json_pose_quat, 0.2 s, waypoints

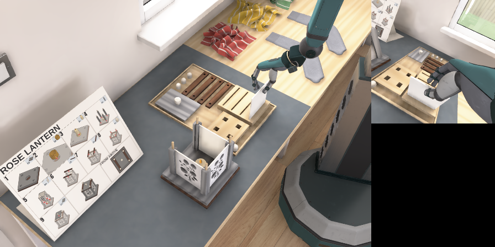R 112 -482 148, 32 -11 -94, -38 -93 -2, 16, tips 15 31 125, 24 63 126, 7 62 125. Base. Camera 1176 -466 1197, -61 -18 -77, -27 96 -1
{"arm": {"position": [0.112, -0.482, 0.148], "rotation": [0.023, 0.967, -0.191, 0.170], "gripper": 0.016, "thumb": [0.015, 0.031, 0.125], "index": [0.024, 0.063, 0.126], "middle": [0.007, 0.062, 0.125]}, "base": [0.000, 0.000, 0.000]}

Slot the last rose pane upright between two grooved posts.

{"arm": {"position": [0.112, -0.482, 0.137], "rotation": [0.023, 0.966, -0.190, 0.171], "gripper": 0.004, "thumb": [0.015, 0.038, 0.125], "index": [0.024, 0.057, 0.126], "middle": [0.007, 0.057, 0.125]}}
